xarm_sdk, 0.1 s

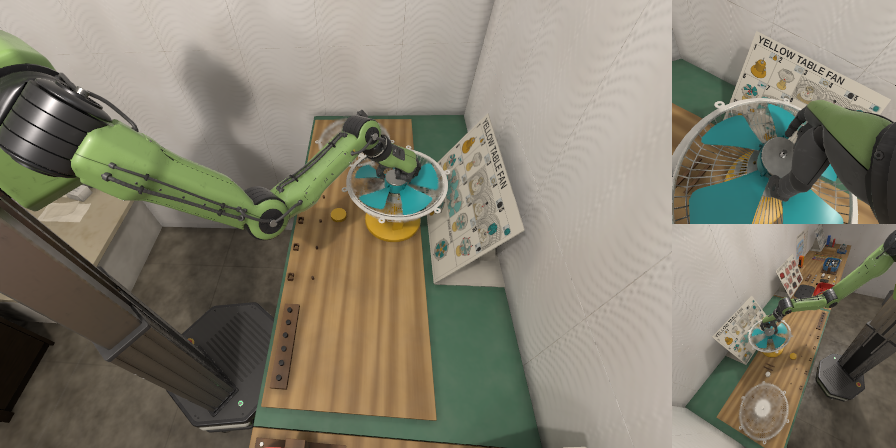R 634 -363 208, 14 16 -98, 63 -78 -4, 44, tips 13 7 121, 15 87 121, 6 44 74, -10 40 65. Base. Camera 41 -718 887, 42 44 -79, 66 -75 -7
arm.set_servo_cartesian([634.4, -362.8, 208.3, -177.8, -12.1, 38.3])
arm.set_gripper_position(387)
arm.move_thumb(13.4, 6.8, 120.5)
arm.move_index(15.3, 87.3, 121.5)
arm.move_middle(6.5, 43.7, 73.5)
arm.move_ring(-9.9, 40.1, 65.4)
base.move(0.0, 0.0, 0.0)

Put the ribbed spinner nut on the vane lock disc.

arm.set_servo_cartesian([634.4, -363.1, 226.2, -178.0, -11.8, 37.9])
arm.set_gripper_position(390)
arm.move_thumb(14.7, 6.6, 120.3)
arm.move_index(15.2, 87.0, 121.3)
arm.move_middle(6.5, 43.2, 74.2)
arm.move_ring(-10.0, 40.0, 65.4)
